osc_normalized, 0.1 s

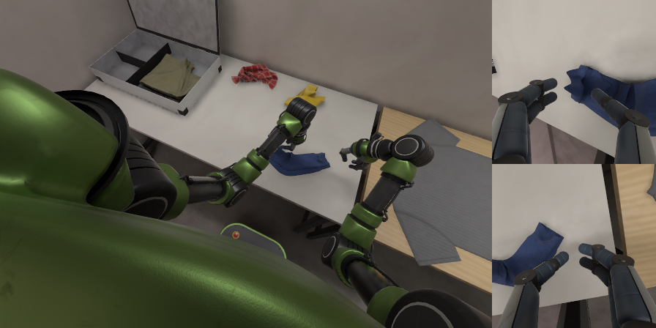R 557 -198 128, 18 0 -98, -17 -98 -3, 14, tips 0 -16 146, 12 15 146, -12 15 146. L 553 96 77, 9 49 -87, -13 -86 -50, 51, tips 0 35 146, 12 -33 147, -12 -33 146. Base. Head 26 64. Camera 89 26 782, 39 19 -90, 44 -90 0

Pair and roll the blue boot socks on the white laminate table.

[0.000, 0.000, 0.000, 0.000, 0.000, 0.000, 0.77, 0.000, 0.000, 0.000, 0.000, 0.000, 0.000, 0.000, 0.000, 0.000, 0.023, 0.034, 0.009, -0.084, 0.007, 0.007, 0.20, 0.000, 0.000, 0.000, 0.000, 0.000, 0.000, 0.000, 0.000, 0.000, 0.000, 0.000, 0.000, 0.000, 0.000]
